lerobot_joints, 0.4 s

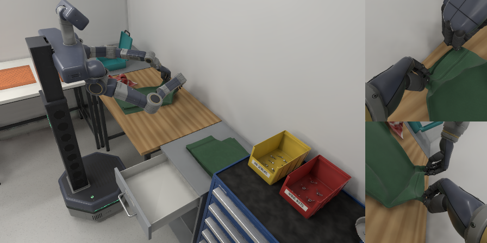R joints 29 70 -74 55 101 -53 -76, 666 -90 899, 36 11 -93, 15 97 18, 0, tips 15 49 120, 22 59 126, 5 49 122, -13 50 122, -28 52 109. L joints 18 73 -79 66 46 -62 40, 657 52 894, 1 0 -100, -98 19 -1, 0, tips 17 -49 121, 23 -58 126, 4 -53 124, -13 -50 122, -28 -51 110. Torso joints 555. Base. Camera -215 -1338 1857, 47 61 -63, 83 -56 8
{"right_j1.pos": 28.7, "right_j2.pos": 69.7, "right_j3.pos": -73.9, "right_j4.pos": 54.7, "right_j5.pos": 100.9, "right_j6.pos": -52.7, "right_j7.pos": -75.8, "right_grip.pos": 0, "right_thumb_x.pos": 15.4, "right_thumb_y.pos": 48.9, "right_thumb_z.pos": 120.1, "right_index_x.pos": 21.7, "right_index_y.pos": 59.2, "right_index_z.pos": 126.4, "right_middle_x.pos": 5.0, "right_middle_y.pos": 48.6, "right_middle_z.pos": 121.6, "right_ring_x.pos": -12.5, "right_ring_y.pos": 49.6, "right_ring_z.pos": 121.8, "right_little_x.pos": -27.9, "right_little_y.pos": 51.6, "right_little_z.pos": 109.4, "left_j1.pos": 17.9, "left_j2.pos": 72.8, "left_j3.pos": -79.3, "left_j4.pos": 65.6, "left_j5.pos": 46.5, "left_j6.pos": -61.7, "left_j7.pos": 40.2, "left_grip.pos": 0, "left_thumb_x.pos": 16.6, "left_thumb_y.pos": -48.9, "left_thumb_z.pos": 120.5, "left_index_x.pos": 23.4, "left_index_y.pos": -58.3, "left_index_z.pos": 126.3, "left_middle_x.pos": 4.3, "left_middle_y.pos": -53.3, "left_middle_z.pos": 124.3, "left_ring_x.pos": -12.5, "left_ring_y.pos": -49.7, "left_ring_z.pos": 122.1, "left_little_x.pos": -27.9, "left_little_y.pos": -51.3, "left_little_z.pos": 109.6, "t1.pos": 555.2, "forward.pos": 0.0, "left.pos": 0.0, "turn_left.pos": 0.0}

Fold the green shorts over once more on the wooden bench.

{"right_j1.pos": 33.7, "right_j2.pos": 73.6, "right_j3.pos": -76.2, "right_j4.pos": 65.0, "right_j5.pos": 100.2, "right_j6.pos": -54.2, "right_j7.pos": -66.2, "right_grip.pos": 0, "right_thumb_x.pos": 20.5, "right_thumb_y.pos": 76.0, "right_thumb_z.pos": 103.0, "right_index_x.pos": 19.3, "right_index_y.pos": 32.3, "right_index_z.pos": 114.2, "right_middle_x.pos": 4.7, "right_middle_y.pos": 45.6, "right_middle_z.pos": 119.9, "right_ring_x.pos": -12.5, "right_ring_y.pos": 49.9, "right_ring_z.pos": 121.8, "right_little_x.pos": -27.7, "right_little_y.pos": 52.0, "right_little_z.pos": 109.4, "left_j1.pos": 22.3, "left_j2.pos": 75.2, "left_j3.pos": -78.7, "left_j4.pos": 75.8, "left_j5.pos": 47.4, "left_j6.pos": -66.5, "left_j7.pos": 42.4, "left_grip.pos": 0, "left_thumb_x.pos": 20.5, "left_thumb_y.pos": -76.6, "left_thumb_z.pos": 103.1, "left_index_x.pos": 19.0, "left_index_y.pos": -34.0, "left_index_z.pos": 114.7, "left_middle_x.pos": 4.7, "left_middle_y.pos": -44.8, "left_middle_z.pos": 120.0, "left_ring_x.pos": -12.5, "left_ring_y.pos": -49.6, "left_ring_z.pos": 122.1, "left_little_x.pos": -27.8, "left_little_y.pos": -51.7, "left_little_z.pos": 109.6, "t1.pos": 554.7, "forward.pos": 0.0, "left.pos": 0.0, "turn_left.pos": 0.0}
